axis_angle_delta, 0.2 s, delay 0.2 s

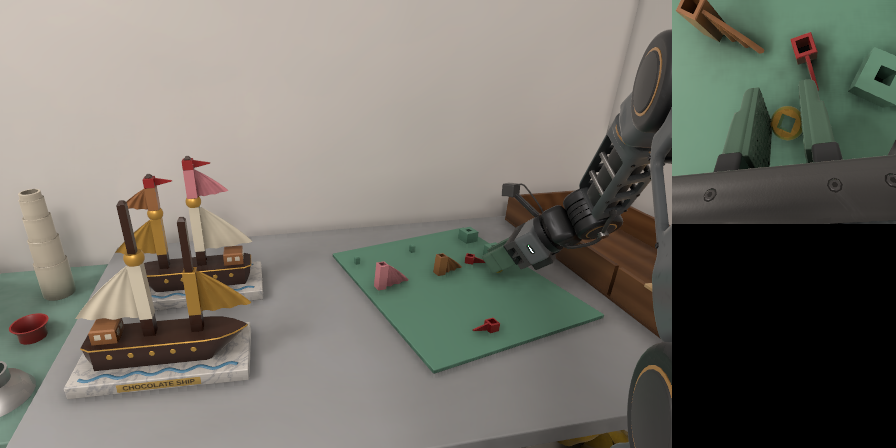R 583 -124 822, 51 53 -68, 72 -69 -1, 24. Base. Camera -105 317 1240, 89 -17 -41, -19 -98 0

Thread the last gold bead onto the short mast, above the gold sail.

position: -1.0 4.6 5.4; rotation: -0.40 0.13 0.91 8.1; gripper: 2.2
base: 0.0 0.0 0.0
